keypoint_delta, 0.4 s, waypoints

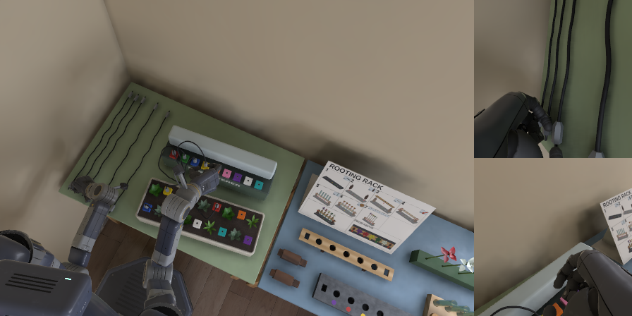R -18 1167 413, -17 71 68, 97 0 24, 13, tips 18 27 106, 17 67 108, 6 43 74, -10 40 66, -21 39 60. L -510 1470 385, -47 84 -27, 50 0 -86, 12, tips 17 -28 107, 18 -66 108, 7 -44 75, -10 -40 66, -21 -39 59. Base. Camera 1477, 8 93 36, 100 -8 0

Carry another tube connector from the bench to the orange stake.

R500500500t500500500i500500500m500500500r500500500l500500499 L510509499500497497502497488t500499500i500499500m500500500r500500500l500500500
